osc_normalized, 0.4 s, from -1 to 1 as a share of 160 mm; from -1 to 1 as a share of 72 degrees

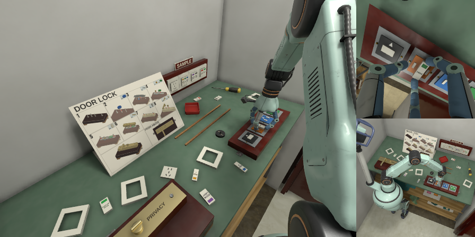R 291 -436 63, -1 10 -99, 10 -99 -10, 47, tips 0 -26 145, 31 15 146, -31 15 146. Base. Camera 65 182 547, 65 -48 -60, -63 -77 -6

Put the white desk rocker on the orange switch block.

[0.001, -0.002, -0.029, 0.000, 0.000, 0.000, 0.55, 0.000, 0.000, 0.000, 0.000, 0.000, 0.000, 0.000, 0.000, 0.000, 0.000, 0.000, 0.000]
